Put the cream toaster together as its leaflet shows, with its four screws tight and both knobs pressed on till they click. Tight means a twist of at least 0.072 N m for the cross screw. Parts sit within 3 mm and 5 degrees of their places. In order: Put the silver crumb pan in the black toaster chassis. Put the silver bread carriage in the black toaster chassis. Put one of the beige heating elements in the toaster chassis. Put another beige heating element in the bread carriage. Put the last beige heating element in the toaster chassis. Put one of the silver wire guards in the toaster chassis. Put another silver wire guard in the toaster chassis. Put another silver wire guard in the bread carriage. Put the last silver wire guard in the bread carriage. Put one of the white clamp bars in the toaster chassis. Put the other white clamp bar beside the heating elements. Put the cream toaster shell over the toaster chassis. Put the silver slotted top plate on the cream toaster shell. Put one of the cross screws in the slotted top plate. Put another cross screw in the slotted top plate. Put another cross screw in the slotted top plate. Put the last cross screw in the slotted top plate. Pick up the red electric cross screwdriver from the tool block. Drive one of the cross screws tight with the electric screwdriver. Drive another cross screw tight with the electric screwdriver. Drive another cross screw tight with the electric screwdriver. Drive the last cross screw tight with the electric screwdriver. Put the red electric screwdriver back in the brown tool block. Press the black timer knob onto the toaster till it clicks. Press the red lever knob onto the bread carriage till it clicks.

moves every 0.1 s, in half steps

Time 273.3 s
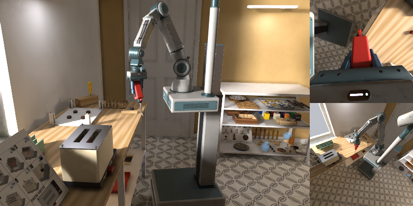C517 R479592598501600500418501443042e508472655

B452496583
B451496584
B451496583
B453496580
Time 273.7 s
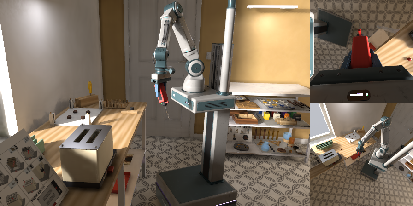C517 R515592585501600500433501426042e530472648

B455496576
B458497570
B462497562
B468498553
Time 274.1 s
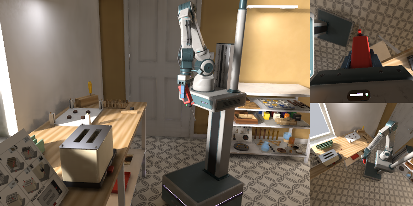C517 R548591581501600500450500413042e549472646

B474498543
R497498501 B481499531
B487499521
B495499510
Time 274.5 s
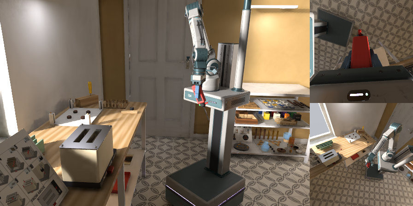C517 R564591582501600500459500409042e559472646

B503499507
B512499512
R497500498 B521500524
B530500537
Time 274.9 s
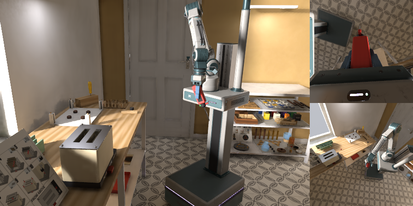C517 R563591579501600500461500408042e557472643

B539501547
R501498498 B547502555
B554503563
B560504568
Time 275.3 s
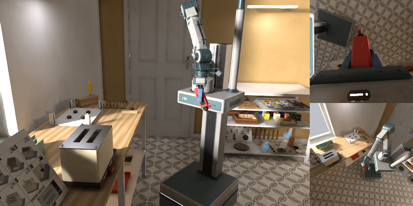C517 R563591564501600500472500404042e549472624

B566505573
B570506577
B573506579
B574506579
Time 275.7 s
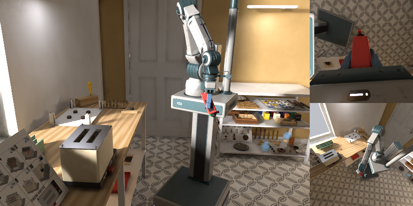C517 R569591535501600500494500400042e542472594

B575506579
B574507579
B572506575
R502498501 B569506570
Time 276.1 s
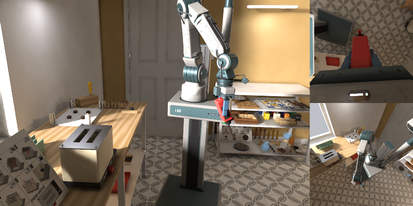C517 R581592509501600501517501401042e541472560

B565505564
B559505560
B553504552
B546503544
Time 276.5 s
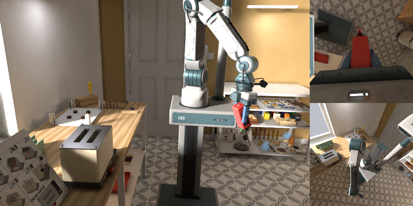C517 R594592490501600501534501406042e546472533

B538503535
B528502527
R499496502 B519502518
R497496501 B510502508
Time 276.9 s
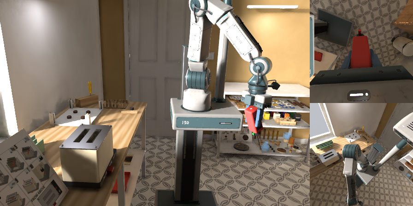C517 R602592480500600501542501409042e550472519

R497498501
hold
hold
hold
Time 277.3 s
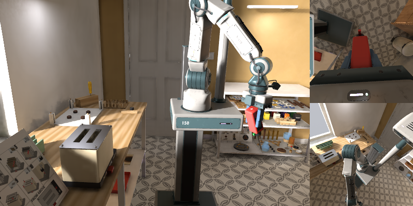C517 R602592480501600501542500409042e550472518

hold
hold
hold
hold
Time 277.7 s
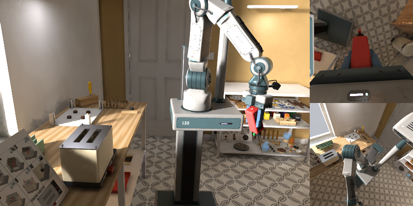C517 R602592480501600501543500410042e550472518

hold
R496498500 B500500500
R473494497501504503500
R447490494500510504500
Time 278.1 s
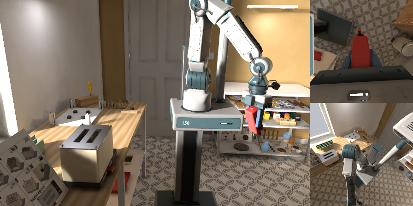C517 R601591480500600501542501409042e550472519

R411484491500518507500
R386480489502522508500e478482553
R371478487501524510500e481484552
R368480487501526510500e489486547
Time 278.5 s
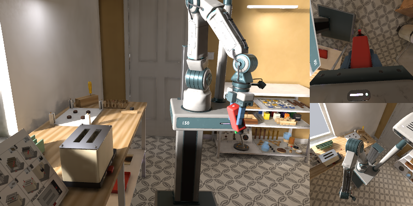C517 R579588477495600502529503404042e546469529

R369478486500526512500e493490541
R369478486501526513500
R368478484501524513500
R368478484500524512500
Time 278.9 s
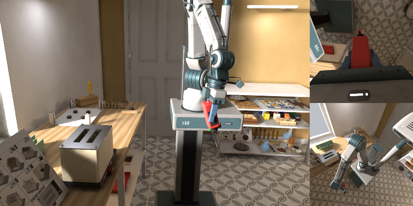C517 R553584474488599504511505401042e544467536

R368478487500526512500
R368478487500526512500
R369478486502526511500
R368478484502524511500e457512489
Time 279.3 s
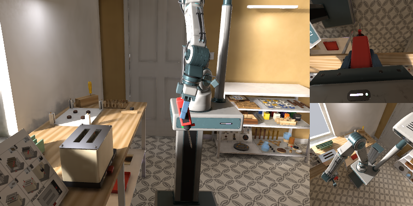C517 R526580472481598507492506400042e540468536

R368478484501524513500e452514486
R367478486500526512500e452516486
R369478486500526512500e452518482
R369478486500526512500
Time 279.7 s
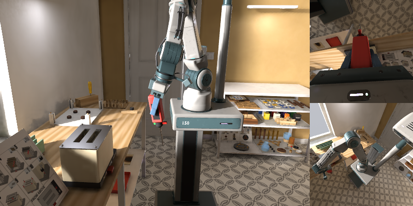C517 R502577469477597511477506403042e530471534

R369478486501524513500
R368478484501524513500
R369478486501524513500e444532472
R369478486500526512500e442536472
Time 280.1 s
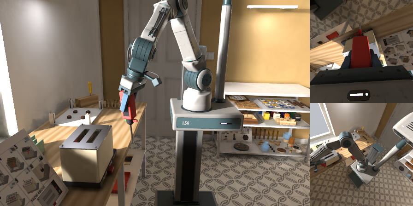C517 R472572466471594518458504410042e520476528

R371478487500524512500e443540471
R378480486500522512500e448544467
R403486488501518510500e457540470
R433494490500514507500
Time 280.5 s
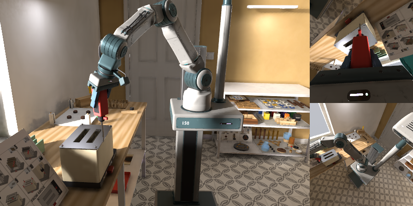C517 R450569464468592522445501417042e509485523

R467498493
hold
hold
R502496501
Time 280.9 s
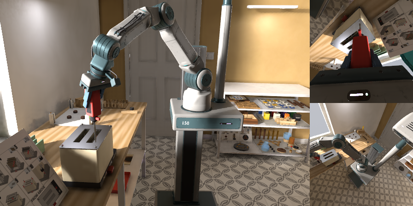C517 R444569463467592524441500419042e506487521

hold
hold
R499510502
R496520502
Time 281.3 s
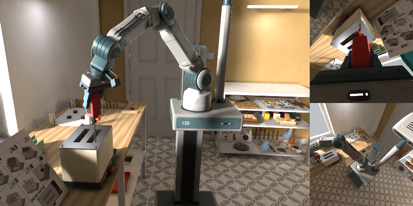C517 R443570463467592524441500419042e506487521

R496522502
R499516502
R502514501
R500512500
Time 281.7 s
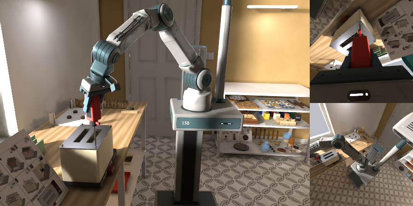C517 R443574464468592523441500419042e505488520

R497510501
hold
hold
hold
